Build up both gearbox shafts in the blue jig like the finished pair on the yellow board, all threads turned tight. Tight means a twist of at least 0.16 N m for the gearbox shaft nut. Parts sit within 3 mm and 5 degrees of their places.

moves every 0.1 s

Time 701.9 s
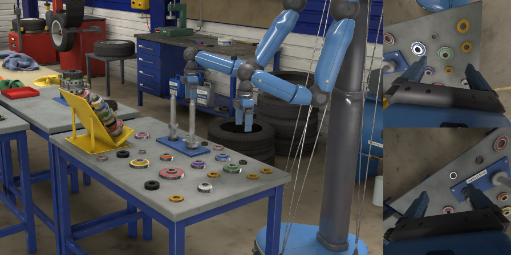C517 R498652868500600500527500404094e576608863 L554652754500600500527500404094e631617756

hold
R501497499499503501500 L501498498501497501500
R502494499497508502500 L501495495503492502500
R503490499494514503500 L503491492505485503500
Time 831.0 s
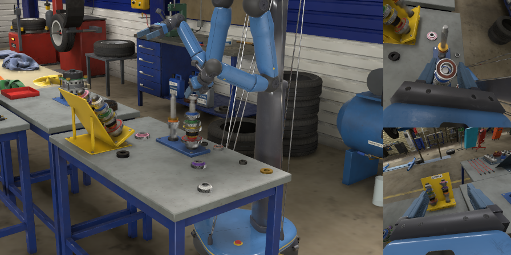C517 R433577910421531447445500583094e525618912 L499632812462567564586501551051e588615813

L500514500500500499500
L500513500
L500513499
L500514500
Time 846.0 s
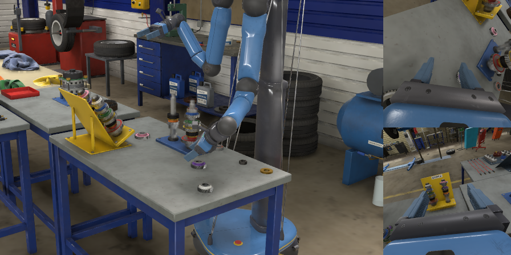C517 R433577910421531447445500583094e525618912 L498675730436565541530472591062e560616779

L521513449489490505500
L521514450487491504500
L520516455487491503500
L517517461488492502500
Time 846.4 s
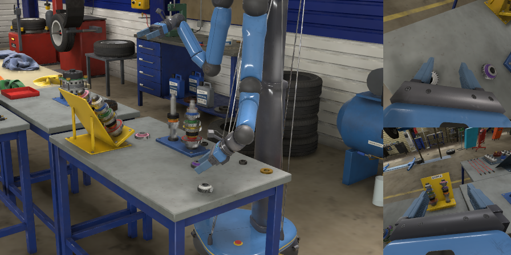C517 R433577910421531447445500583094e525618912 L507680711428565523519488597062e562613770

L512517472491494500500
L508516483493496499500
L503512493
L501508498
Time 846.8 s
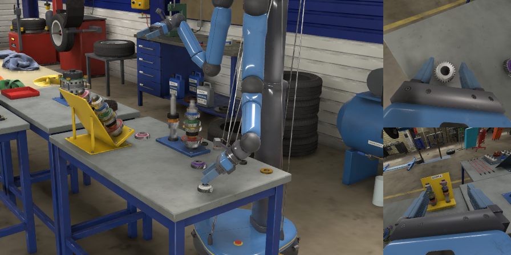C517 R433577910421531447445500583094e525618912 L512687700426567509512500599062e563611765

hold
hold
hold
L500506500
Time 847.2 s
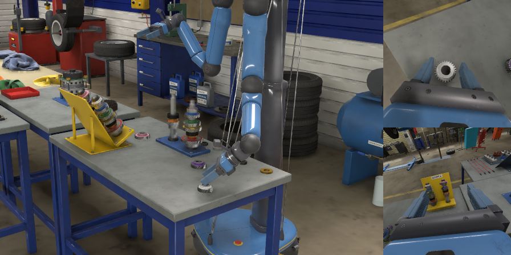C517 R433577910421531447445500583094e525618912 L512689700426567509512500599062e563611764

L500511500
L499510500
L500506500
hold
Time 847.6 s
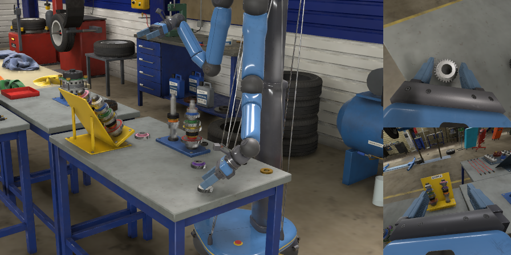C517 R433577910421531447445500583094e525618912 L511693700426567509512500599062e562609761

hold
L500500500500500500460
L500500500500500500460
L500499500500500500460
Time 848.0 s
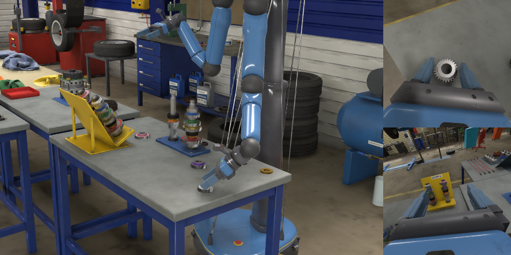C517 R433577910421531447445500583094e525618912 L512693700426567509511500599062e562609761

hold
L500500500500500500460
L500500500500500500460
L500500500500500500490
L500500500500500500490
L500500500500500500490
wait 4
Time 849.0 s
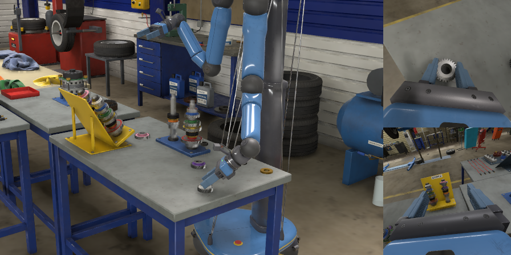C517 R433577910421531447445500583094e525618912 L512693700426567509512500599043e562609761

L500492500
L499484501
L495480505500503500500
L491478511500506500500
